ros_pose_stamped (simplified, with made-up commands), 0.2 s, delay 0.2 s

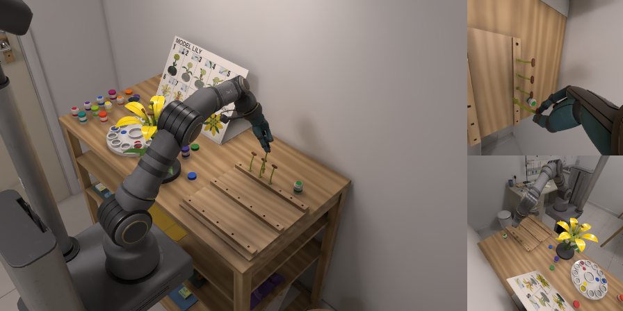R 569 -5 186, -23 -71 -66, 83 21 -51, 0, tips 19 35 104, 19 52 106, 5 28 64. Base. Camera -238 -669 1022, 54 55 -64, 71 -70 0
pose: {position: {x: 0.5686, y: -0.0051, z: 0.1858}, orientation: {x: 0.488, y: 0.770, z: -0.399, w: 0.103}}
gripper: {position: 0.0000}
thumb: {thumb_x: 0.0188, thumb_y: 0.0351, thumb_z: 0.1036}
index: {index_x: 0.0194, index_y: 0.0522, index_z: 0.1057}
middle: {middle_x: 0.0048, middle_y: 0.0285, middle_z: 0.0641}
base: {forward: 0.0000, left: 0.0000, turn_left: 0.000}

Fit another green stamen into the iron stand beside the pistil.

pose: {position: {x: 0.5158, y: 0.0914, z: 0.2587}, orientation: {x: 0.317, y: 0.855, z: -0.368, w: 0.180}}
thumb: {thumb_x: 0.0192, thumb_y: 0.0417, thumb_z: 0.1010}
index: {index_x: 0.0186, index_y: 0.0457, index_z: 0.1038}
middle: {middle_x: 0.0048, middle_y: 0.0286, middle_z: 0.0643}
base: {forward: 0.0000, left: -0.0002, turn_left: 0.000}
